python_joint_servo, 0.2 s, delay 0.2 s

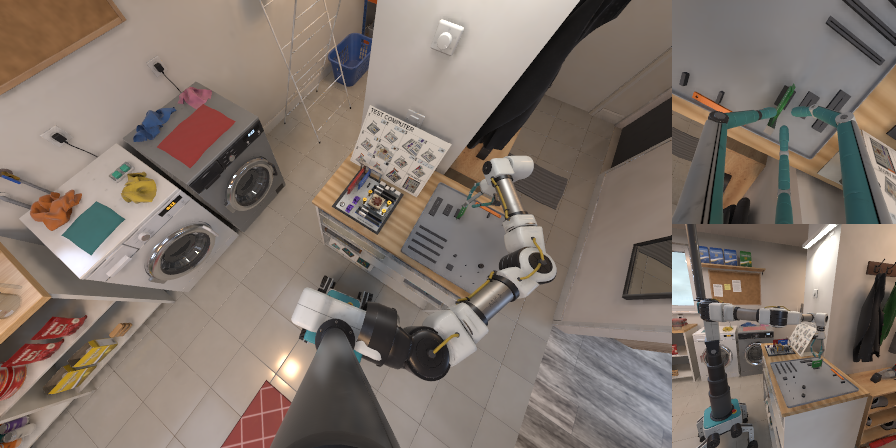R joints 87 42 -92 64 89 -84 -57, 703 -398 109, 1 1 -100, 20 98 1, 26, tips 0 -20 199, 17 10 199, -17 10 199. Torso joints 423. Base. Camera 38 11 1063, 33 14 -93, 37 -93 -1
arm.servo_j([1.524, 0.728, -1.606, 1.109, 1.560, -1.474, -0.992])
arm.gripper.move(0.026)
arm.move_thumb(0.000, -0.020, 0.199)
arm.move_index(0.017, 0.010, 0.199)
arm.move_middle(-0.017, 0.010, 0.199)
torso.move(0.423)
base.move(0.000, 0.000, 0.000)

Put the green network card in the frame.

arm.servo_j([1.497, 0.722, -1.604, 1.088, 1.551, -1.452, -1.006])
arm.move_thumb(0.000, -0.019, 0.199)
